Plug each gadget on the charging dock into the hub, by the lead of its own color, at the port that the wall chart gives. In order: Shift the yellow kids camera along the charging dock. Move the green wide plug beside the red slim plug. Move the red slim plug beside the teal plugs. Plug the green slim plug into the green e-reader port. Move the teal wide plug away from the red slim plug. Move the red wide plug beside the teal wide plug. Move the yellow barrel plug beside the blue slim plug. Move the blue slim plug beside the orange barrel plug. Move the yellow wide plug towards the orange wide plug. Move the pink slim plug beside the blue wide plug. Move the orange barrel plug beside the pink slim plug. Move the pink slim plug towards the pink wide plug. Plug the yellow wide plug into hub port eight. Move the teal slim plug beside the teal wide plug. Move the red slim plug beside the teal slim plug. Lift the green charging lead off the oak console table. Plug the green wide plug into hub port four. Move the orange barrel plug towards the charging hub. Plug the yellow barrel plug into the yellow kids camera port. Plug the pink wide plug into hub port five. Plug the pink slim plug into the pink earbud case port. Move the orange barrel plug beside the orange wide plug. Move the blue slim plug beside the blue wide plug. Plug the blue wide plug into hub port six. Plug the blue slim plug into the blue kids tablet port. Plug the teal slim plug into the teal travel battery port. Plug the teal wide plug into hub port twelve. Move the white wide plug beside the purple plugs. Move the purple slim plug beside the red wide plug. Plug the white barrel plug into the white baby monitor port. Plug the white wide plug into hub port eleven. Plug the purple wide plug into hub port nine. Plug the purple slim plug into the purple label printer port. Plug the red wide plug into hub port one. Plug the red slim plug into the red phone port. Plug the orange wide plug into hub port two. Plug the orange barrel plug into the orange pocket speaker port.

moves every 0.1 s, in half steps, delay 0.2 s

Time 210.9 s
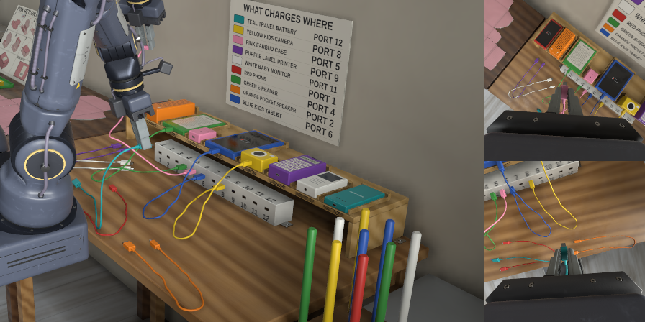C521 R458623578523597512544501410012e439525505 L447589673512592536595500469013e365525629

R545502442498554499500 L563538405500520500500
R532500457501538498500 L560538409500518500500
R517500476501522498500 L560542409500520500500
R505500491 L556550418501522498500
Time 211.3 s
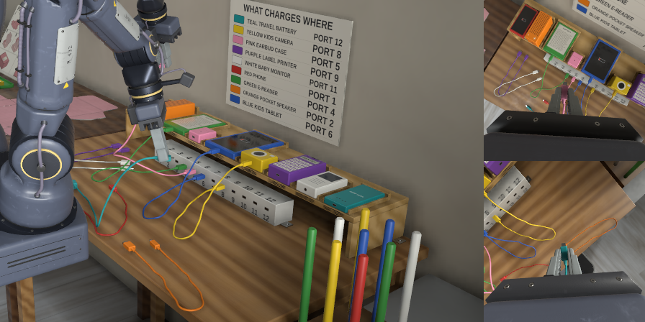C521 R470624565525597500501500400012e433524503 L460596654516593534590500456013e374526626

L535574449499522498500
L509598488498522499500
L490610522498522499500e519518530
L481608538501520498500e515520535
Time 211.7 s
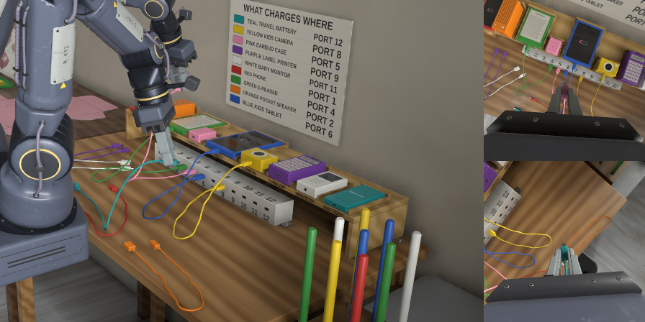C521 R472624562526597498491500400012e432524503 L471608638521592532582500443013e384529622

L477600556501518498500
L473590569500518500500
L473576584500516500500
R498498499 L479564585500514500500
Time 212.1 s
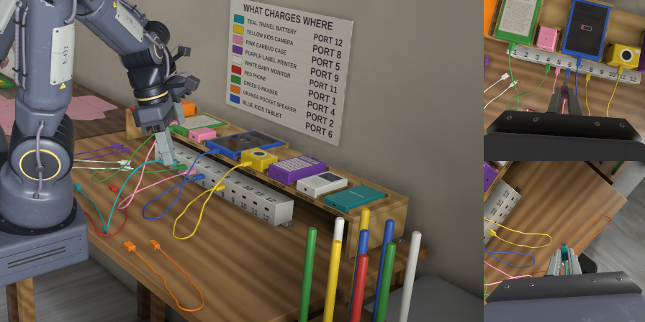C521 R472624562526597498491500400012e432525503 L469630645526592528573500432013e388533629

L493550579500510500500
L509538567501506498500
L523526552501504498500
L531516538
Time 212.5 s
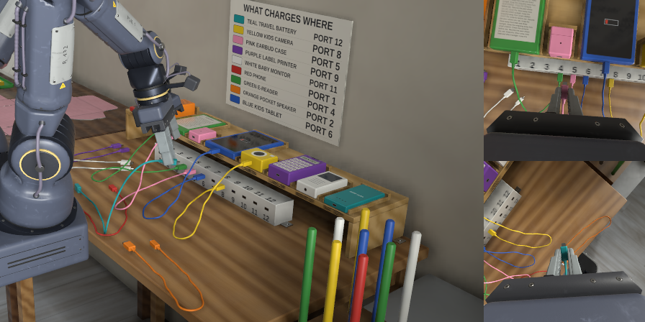C521 R472624562526596498491500400012e431525503 L465645662528593525566500425013e390539639

L521506520
L509500506
hold
hold
